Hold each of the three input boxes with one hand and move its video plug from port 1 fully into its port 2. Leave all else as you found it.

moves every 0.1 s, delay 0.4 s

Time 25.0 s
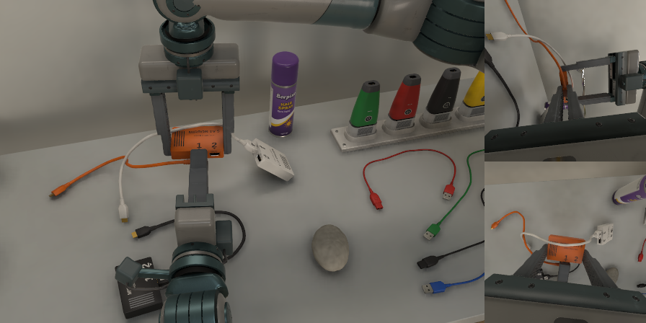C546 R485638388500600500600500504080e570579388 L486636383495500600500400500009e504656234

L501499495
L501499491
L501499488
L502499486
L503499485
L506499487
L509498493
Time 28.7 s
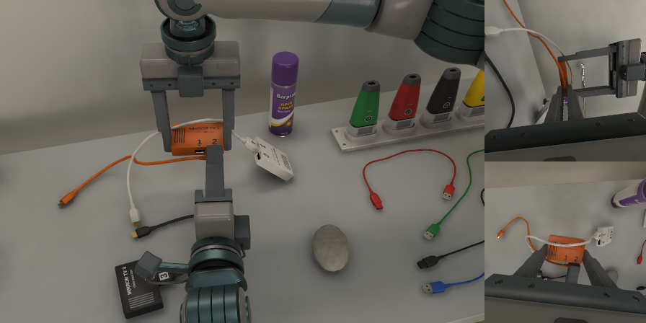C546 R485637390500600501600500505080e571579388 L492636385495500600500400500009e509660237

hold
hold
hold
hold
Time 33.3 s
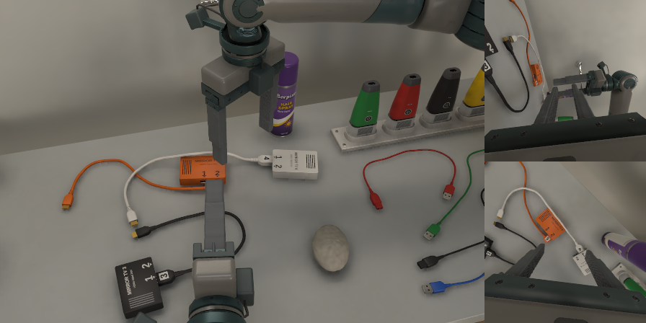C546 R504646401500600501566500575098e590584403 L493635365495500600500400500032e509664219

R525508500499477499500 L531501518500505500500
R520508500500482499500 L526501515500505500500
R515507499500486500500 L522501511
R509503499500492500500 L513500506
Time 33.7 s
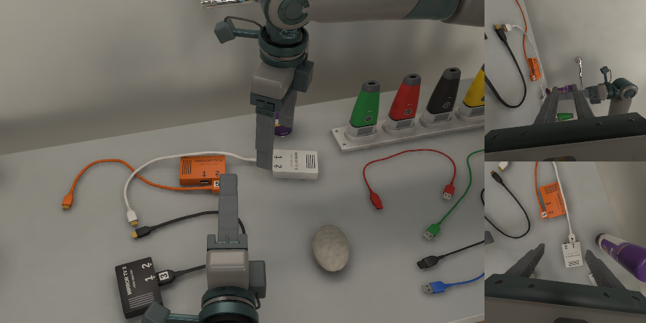C546 R517648402499600501533500594098e603585409 L499636369499500600500400500032e510665222

hold
hold
L501499498500501500500
hold
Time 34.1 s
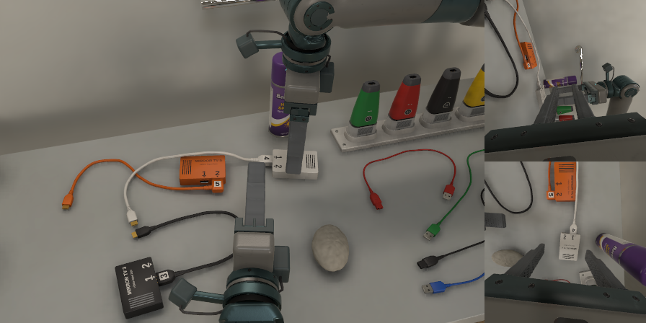C546 R525651402500600500510500600098e610587411 L508637375505500600500400500032e511665228

hold
hold
L500498499
hold
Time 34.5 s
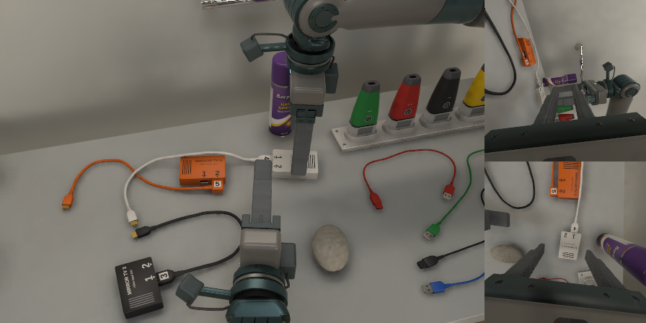C546 R526651402500600500506500600098e611587412 L510637376505500600500400500032e512665229

R500499499
R499499499
hold
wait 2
R501507501500499500479
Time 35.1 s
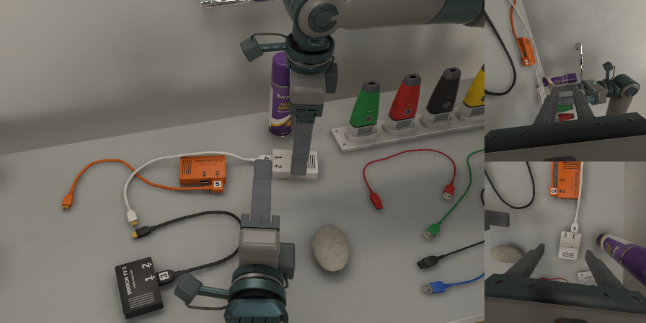C546 R526652402500600500507500600098e611587412 L510637376506500600500400500032e511665228

R501517503
R501527504
R500531503
R500527501501500500500
R500521500e495509498
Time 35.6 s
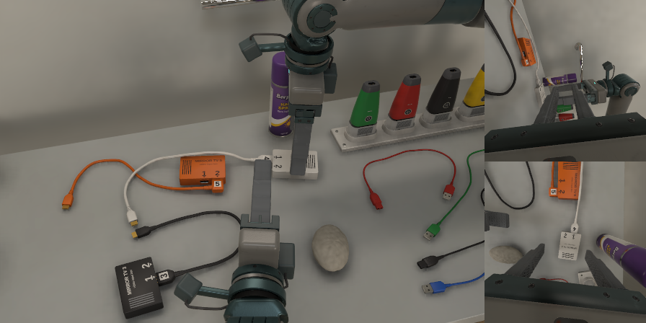C546 R526652403500600500506500600087e610588412 L510637376506500600500400500032e511665228

R500511499e497502499
Re496501499
hold
hold
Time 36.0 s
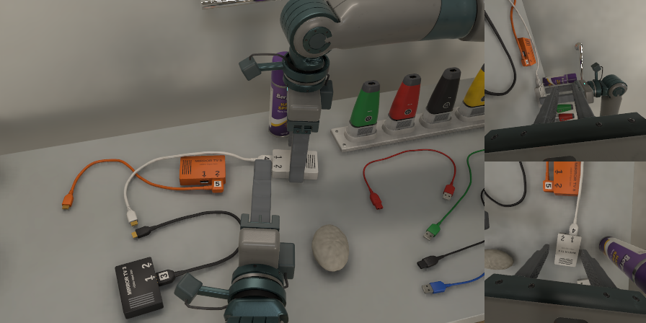C546 R526662404500600500506500600077e611593411 L510637376506500600500400500032e511665228

R501499499
hold
hold
R500499499500500500460
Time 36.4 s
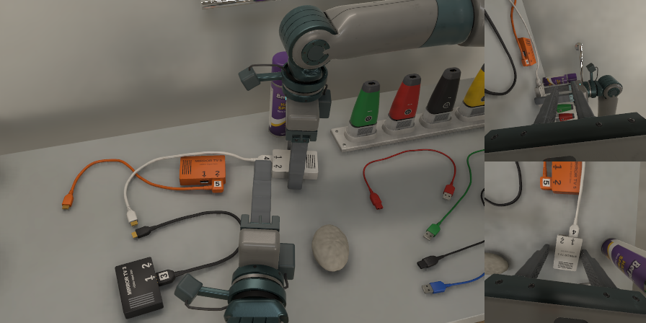C546 R525665404500600500506500600077e610593411 L510637376506500600500400500032e511665228

R500499499500500500460
R500499498500499500460
R501499498500500500490
R501495498500500500490
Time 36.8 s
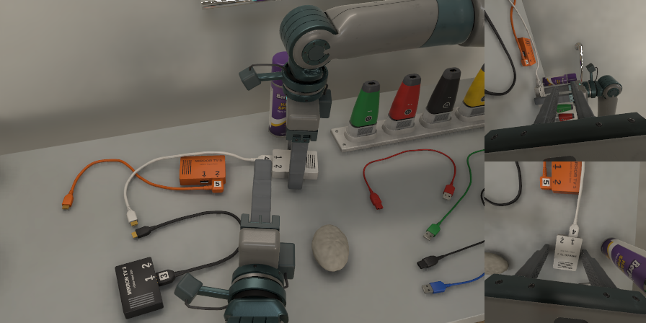C546 R526665404500600500506500600072e611593411 L510637376506500600500400500032e511665228

R501488499500500500490
R500477499500499500500
R500466499500496500500
R500458498500494500500 L501498502
R500455498500491500500 L502498509
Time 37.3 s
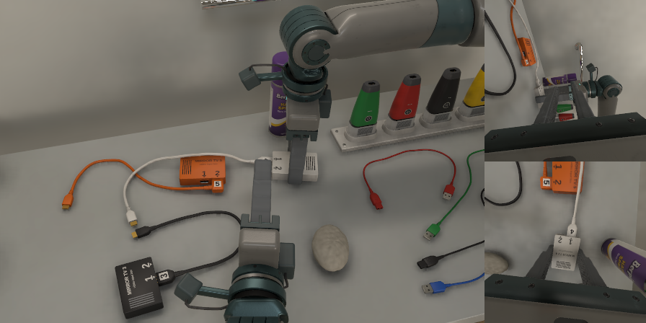C546 R526665404500600500506500600054e611593411 L510637376506500600500400500032e511665228

R501457498500491500500 L503498520
R501461498500491500500e494479498 L503499529
R501468498500493500500e496483498 L503499534e504490533
R501475498500494499500 L503499533e504488532
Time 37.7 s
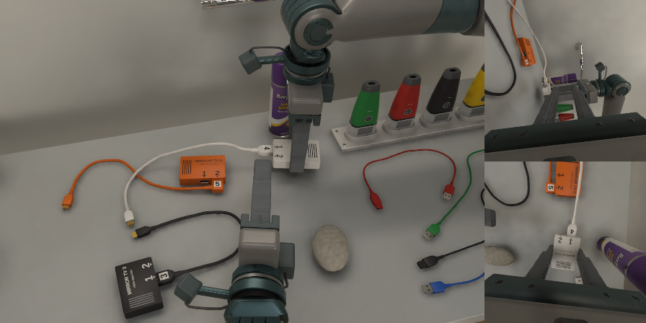C546 R525656404500600500502500600054e611589412 L510637376506500600500400500032e511665229

R501482498 L502498529501499500500e504486527
R501490498500498500500 L502499522
L501499514
hold
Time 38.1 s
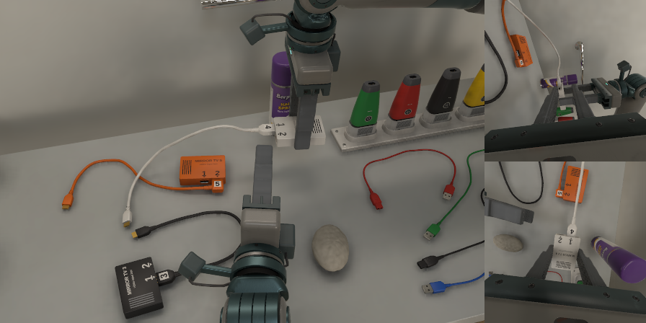C546 R526643404500600500491500600054e610583412 L510637385506500600500400500032e512664237

L501499501
hold
hold
L501499507
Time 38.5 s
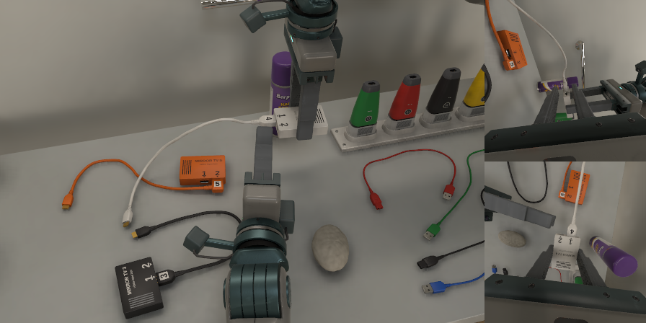C546 R526638404500600500488500599054e610581411 L511637394506499600500400499032e513660245

L502499516499500500500
L502498524
L503498527
L502499523
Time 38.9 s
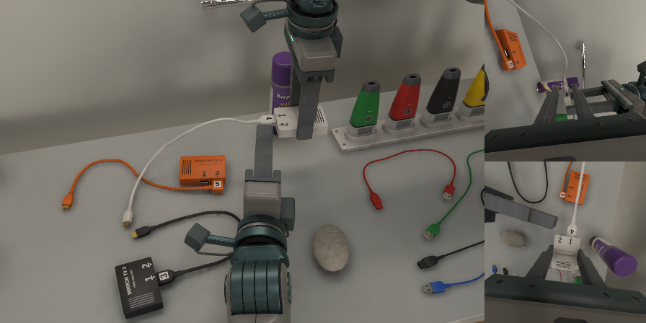C546 R526638404500600500488500599054e610581411 L511637395505499600500400499032e513660246

L502498518
L501499509
hold
hold
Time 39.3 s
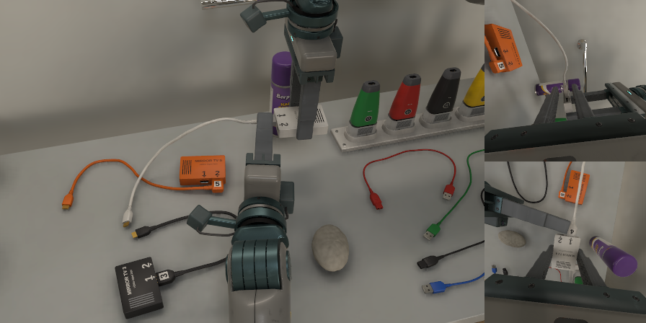C546 R526638404500600500488500599054e610581411 L511637403506500600500400500032e514656252

hold
hold
L501499499500500501468
hold
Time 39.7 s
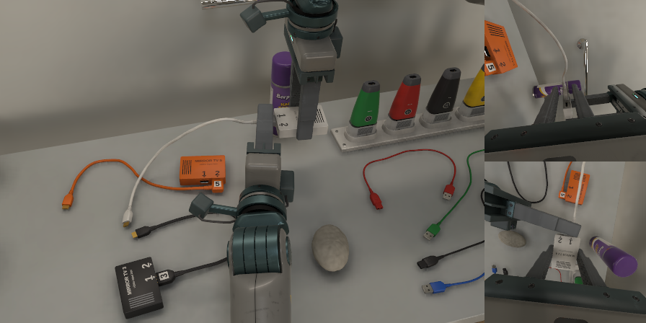C546 R526638404500600500488500599054e610581411 L512637407506500600500400500032e514654256

hold
hold
hold
hold
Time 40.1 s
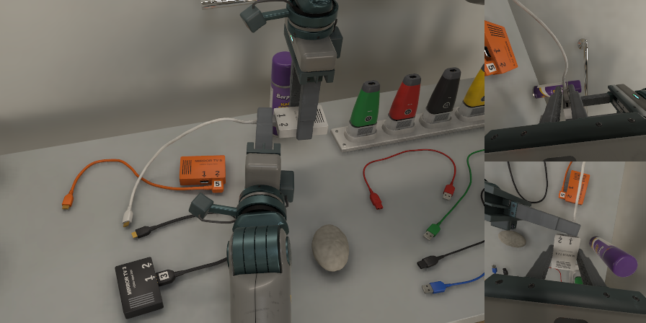C546 R526638404500600500488500599054e610581411 L512637407505500600500400500010e514654256

L499498498
L496498498
L493498497
L490499497500500500500
L487499496
L485499495
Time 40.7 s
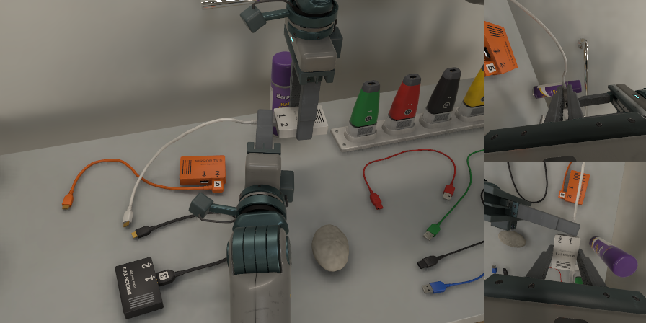C546 R526638404500600500488500599054e610581411 L511637407506500600501400500009e514653256

L486499493500499500500
L495498491
L500498488
L504498486
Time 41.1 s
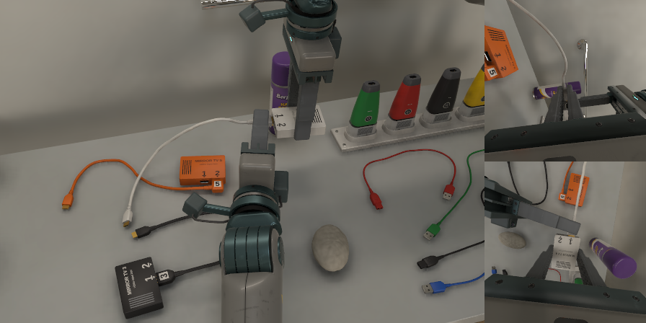C546 R525638404500600500488500599054e610581411 L508637407506500600501400500009e511651256

L507498487
L508499490
L508498494
L508499497
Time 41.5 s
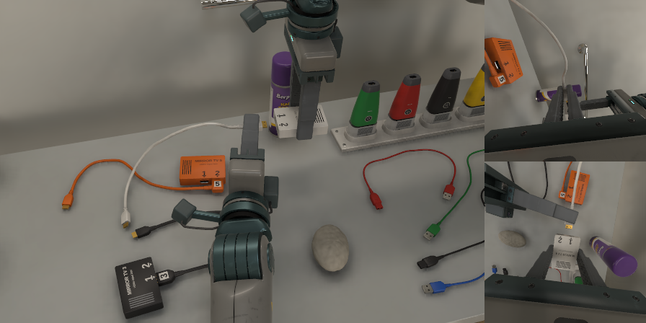C546 R526638404500600500488500599054e610581411 L506637404506500600500400500009e508650253

hold
hold
hold
L502497498
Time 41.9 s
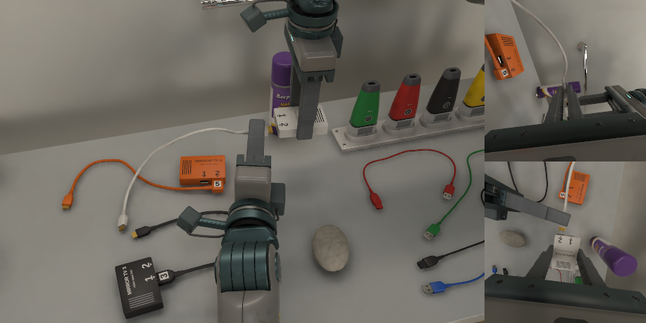C546 R526638404500600500488500599054e610581411 L509637401506500600500400500009e510654251

L503497498
L504497499
L505498499
L506499499
L508499499
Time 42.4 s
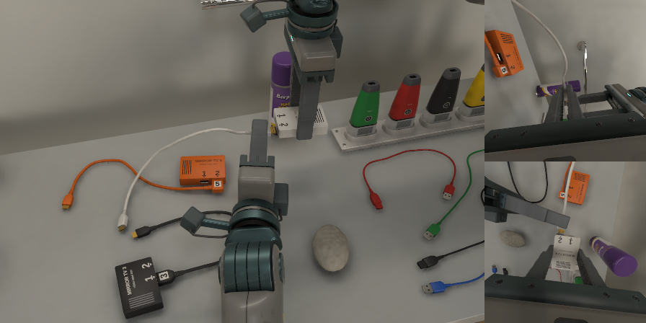C546 R526638404500600500488500599054e610581411 L509637401506500600500400500009e511655251

L512498500
L516498500
R499498498 L518497500
L519497500
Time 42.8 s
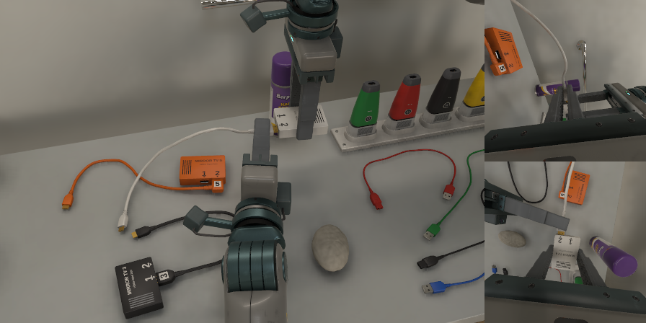C546 R526638404500600500488500599054e610581411 L510637401506500600500400500009e512656251

L519497501
hold
L511497500
L506497499
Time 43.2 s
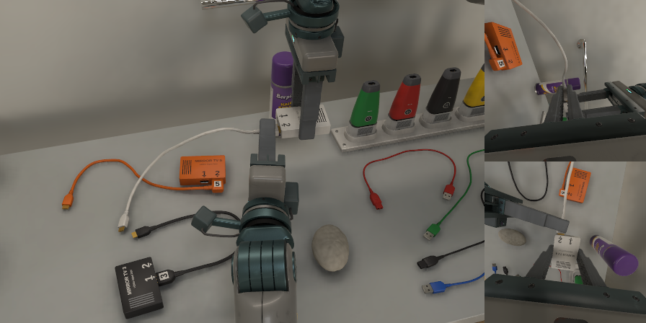C546 R527638404502600500488501599054e610581411 L513637402504501600501400501009e516659252

L500497499
L496497498
L494497498
L494497498
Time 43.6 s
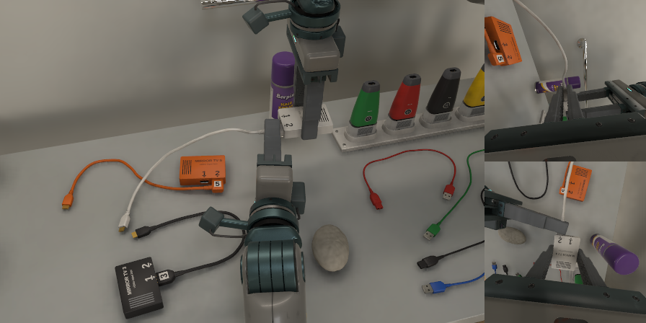C546 R528639404502600500487501599054e610581411 L514637402503501600500400501009e519661253

hold
hold
hold
hold
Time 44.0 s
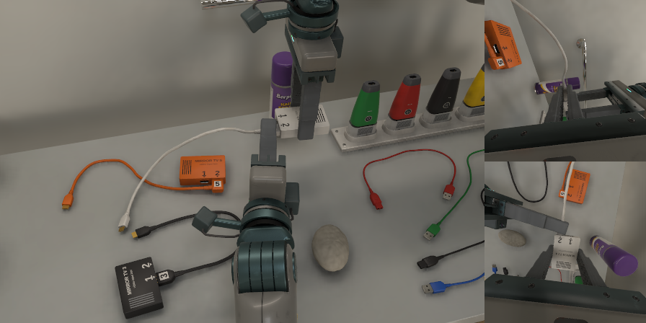C546 R526638404500600500488500599054e610581411 L513637402505500600500400500009e515658252

L501498498500500500500
hold
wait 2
L500498499500500500523
hold
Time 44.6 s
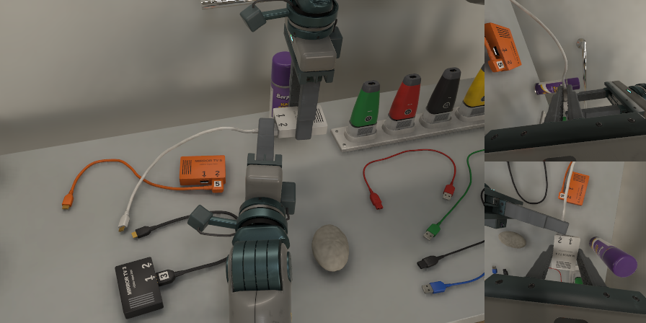C546 R525638404500600500489500599054e610581411 L512637402506500600500400500009e513656251

hold
L501499498
L500499493
L498499482
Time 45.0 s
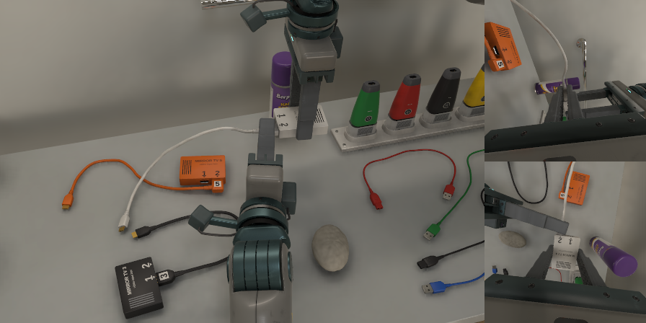C546 R526638404500600500488500599054e610581411 L512636402506500600500400500017e513656251

R499501499 L497499467
R497508499500502500500 L496499452
R495518499500505500500 L496499443
R494530500500508500500 L496499442
